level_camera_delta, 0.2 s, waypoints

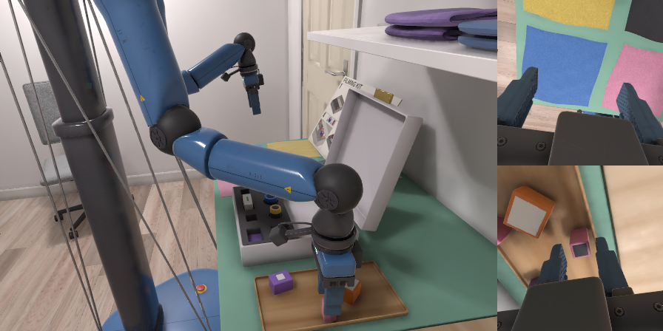R 113 465 415, 0 100 0, 2 0 -100, 36. L 2 315 1169, 10 99 1, 12 0 -99, 94. Base. Camera 517, -3 43 90, 100 6 0

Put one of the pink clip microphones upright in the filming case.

R500511500500499500500 B500500500
